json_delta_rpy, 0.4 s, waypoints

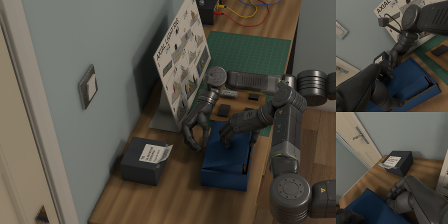R 655 2 54, -46 70 -55, 89 40 -24, 2, tips 15 39 124, 21 56 125, 4 56 125, -13 57 122, -28 59 109. L 543 -8 96, 15 1 -99, -99 -6 -15, 56, tips 15 -9 125, 21 -79 125, 4 -81 125, -12 -75 121, -27 -76 109. Base. Camera 362 1162 1257, 24 -71 -66, -96 -28 -5

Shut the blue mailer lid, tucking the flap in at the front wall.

{"right": {"position": {"x": 0.0, "y": 0.1, "z": -0.4}, "rotation": {"roll": -0.1, "pitch": -0.1, "yaw": -0.6}, "grip": 0.08, "thumb": {"thumb_x": 0.0, "thumb_y": -5.0, "thumb_z": 2.0}, "index": {"index_x": -0.5, "index_y": -1.0, "index_z": -0.8}, "middle": {"middle_x": 0.0, "middle_y": -1.6, "middle_z": -0.3}, "ring": {"ring_x": 0.0, "ring_y": 0.8, "ring_z": 0.0}, "little": {"little_x": 0.1, "little_y": 0.0, "little_z": 0.0}}, "left": {"position": {"x": -5.0, "y": 0.1, "z": -8.3}, "rotation": {"roll": -0.1, "pitch": 0.8, "yaw": -0.2}, "grip": 0.43, "thumb": {"thumb_x": 0.1, "thumb_y": -13.8, "thumb_z": -1.0}, "index": {"index_x": -0.5, "index_y": 3.6, "index_z": 0.0}, "middle": {"middle_x": 0.0, "middle_y": 4.4, "middle_z": 0.2}, "ring": {"ring_x": 0.0, "ring_y": 0.2, "ring_z": 0.0}, "little": {"little_x": 0.1, "little_y": 0.2, "little_z": 0.0}}, "base": {"forward": 0.2, "left": 0.1, "turn_left": 0.0}}
